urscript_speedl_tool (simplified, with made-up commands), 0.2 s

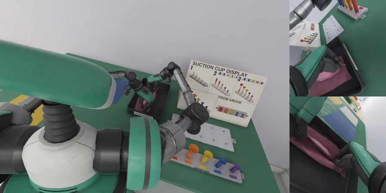R 111 593 722, -1 100 0, -98 -1 20, 0, tips 18 38 126, 22 52 126, 4 45 125, -13 47 122, -28 49 109. L 68 591 553, 0 100 1, -96 0 27, 0, tips 13 -36 125, 20 -50 125, 4 -49 127, -12 -47 122, -28 -49 109. Base. Camera 619, 8 67 74, 99 -11 0

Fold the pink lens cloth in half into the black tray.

right: speedl(in_tool([0.004, -0.037, -0.001, 0.00, 0.00, 0.00]), a=5)
right: rq_move(254)
right: set_thumb([0.000, 0.000, 0.000])
right: set_index([0.000, 0.000, 0.000])
right: set_middle([0.000, 0.000, 0.000])
right: set_ring([0.000, 0.000, 0.000])
right: set_little([0.000, 0.000, 0.000])
left: speedl(in_tool([0.004, -0.034, -0.004, 0.00, 0.04, 0.04]), a=5)
left: rq_move(255)
left: set_thumb([0.000, 0.000, 0.000])
left: set_index([0.000, 0.000, 0.000])
left: set_middle([0.000, 0.000, 0.000])
left: set_ring([0.000, 0.000, 0.000])
left: set_little([0.000, 0.000, 0.000])
set_base([0.000, 0.000, 0.00])
